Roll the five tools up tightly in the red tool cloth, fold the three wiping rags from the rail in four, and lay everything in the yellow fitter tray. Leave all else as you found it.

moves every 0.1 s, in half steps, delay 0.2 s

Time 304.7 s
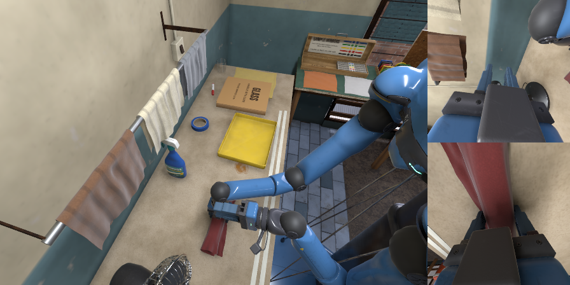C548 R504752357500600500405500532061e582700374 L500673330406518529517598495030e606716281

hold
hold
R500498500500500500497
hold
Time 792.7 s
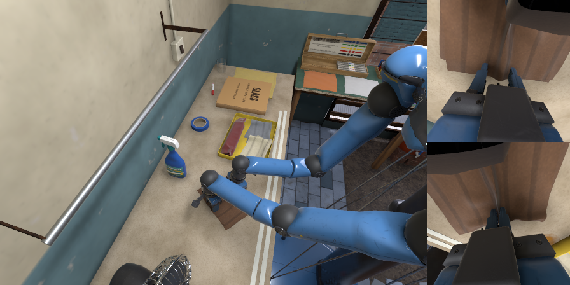C548 R523752387494600497448500586007e606698389 L496752372504600502553500415048e557679323

L500508500
hold
hold
L500506500502500499495
hold
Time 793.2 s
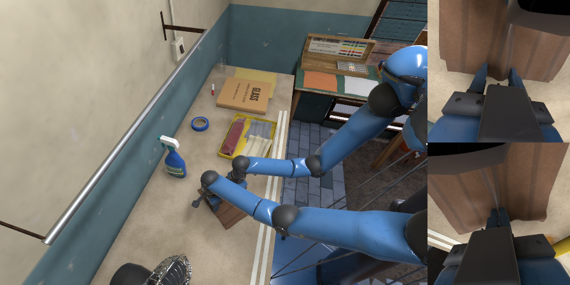C548 R523752387494600497448500586007e606698389 L496752372503600502553500415048e557678323

L500508500499500498494
hold
hold
hold
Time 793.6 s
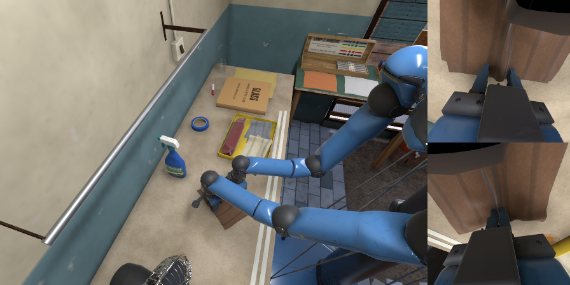C548 R523752387494600497448500586007e606698389 L496752372504600502553500415042e556678323

L499508498500502500495
hold
hold
hold
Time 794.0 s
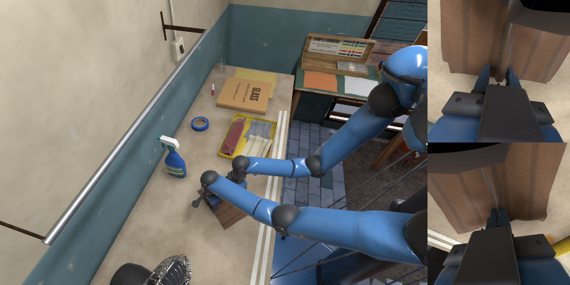C548 R523752387494600497448500586007e606698389 L496752372503600502552500415037e556678323

L500506500502500499495
hold
L500508500
hold
